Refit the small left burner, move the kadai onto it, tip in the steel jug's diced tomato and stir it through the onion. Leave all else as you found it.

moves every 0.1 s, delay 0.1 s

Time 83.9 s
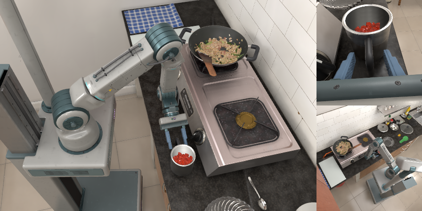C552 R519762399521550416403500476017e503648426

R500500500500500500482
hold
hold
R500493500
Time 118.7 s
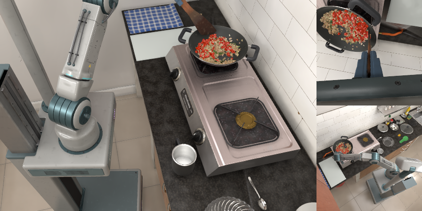C552 R522691538560580503468521592004e452628458

R512517465
R513511459
R513505457
R513495460500502501500
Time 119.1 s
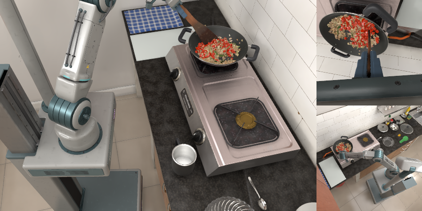C552 R527696525560580505467520592004e452620449

R512481463503502502500
R510471458508505503500
R506467450514512503500
R503472444517516503500
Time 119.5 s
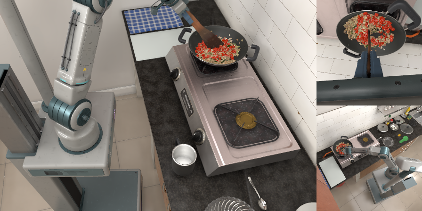C552 R532686504557581510474506596004e450610432

R502483443519517503500
R502498447518514503500
R502511452515507502500
R501517467510502501500
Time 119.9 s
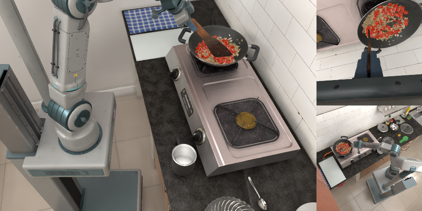C552 R534684481556580521493480598004e443603414

R501515487
R500515506
R499520519
R499521529
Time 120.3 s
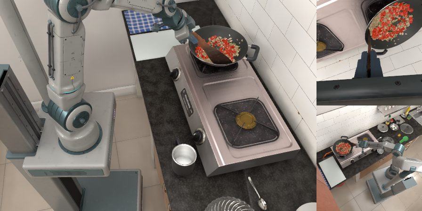C552 R534690480556579524493476597004e444603416

R499517537
R497512542
R496506543
R497495542499498500500
